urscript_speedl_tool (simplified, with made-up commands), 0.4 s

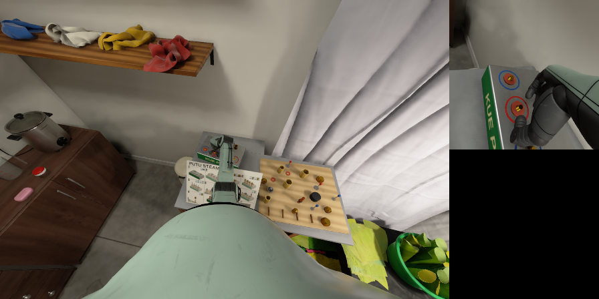R -48 896 651, 0 100 1, -44 -1 90, 26, tips 22 25 129, 22 87 131, 8 53 86, -13 49 76. Base. Camera 1767, 2 80 60, 100 -2 0

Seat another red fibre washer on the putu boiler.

speedl(in_tool([-0.110, -0.117, -0.073, -0.01, 0.01, 0.22]), a=5)
rq_move(195)
set_thumb([0.000, 0.001, -0.003])
set_index([0.000, 0.000, 0.000])
set_middle([0.000, 0.001, 0.002])
set_ring([0.000, 0.000, 0.003])
set_base([0.000, 0.000, 0.000])
